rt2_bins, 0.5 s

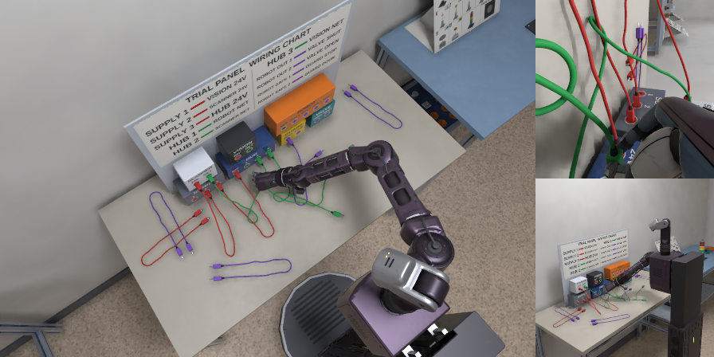R 607 -4 66, 74 -1 -67, 3 100 2, 4, tips 13 26 104, 14 48 106, 5 38 52, -8 36 47, -18 35 43. Base. Camera 153 259 1322, 32 -22 -92, -58 -81 -1

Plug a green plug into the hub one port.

0 135 129 116 128 128 128 255 128 128 128 128 128 128 128 128 128 128 128 128 128 128 128 128 128 128
